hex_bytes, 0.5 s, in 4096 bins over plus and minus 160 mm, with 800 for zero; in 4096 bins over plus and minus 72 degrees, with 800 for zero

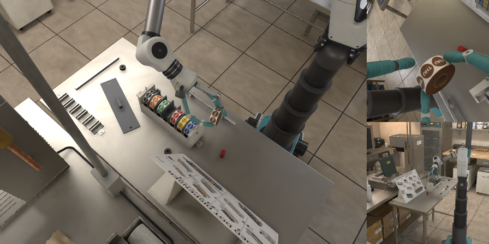R 124 811 471, 68 64 -36, -57 77 29, 54, tips 0 -29 197, 33 14 199, -32 14 199. Base. Camera 998, 1 88 48, 100 -1 0

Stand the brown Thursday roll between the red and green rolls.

894C3734D7FB8D78B1C75800800800800800800800800800800800800
